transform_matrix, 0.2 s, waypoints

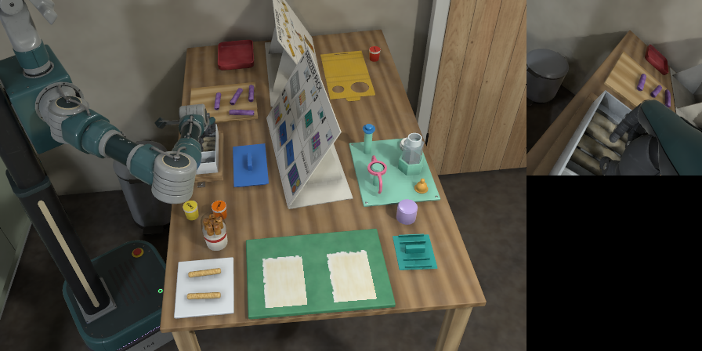R 409 -119 846, 1 0 -100, 50 86 1, 12, tips 15 28 124, 15 65 126, 7 45 66, -10 43 60, -22 41 54. Base. Camera -43 -1378 1995, 33 63 -71, 84 -53 -8
matrix: -0.864 0.503 0.007 0.409 0.504 0.864 0.005 -0.119 -0.004 0.008 -1.000 0.846; gripper: 0.012; thumb: 0.015 0.028 0.124; index: 0.015 0.065 0.126; middle: 0.007 0.045 0.066; ring: -0.010 0.043 0.060; little: -0.022 0.041 0.054
base: 0.000 0.000 0.000

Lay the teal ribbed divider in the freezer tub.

matrix: -0.864 0.504 0.008 0.409 0.504 0.864 0.005 -0.120 -0.004 0.008 -1.000 0.861; middle: 0.007 0.045 0.068; ring: -0.010 0.042 0.060; little: -0.022 0.040 0.054
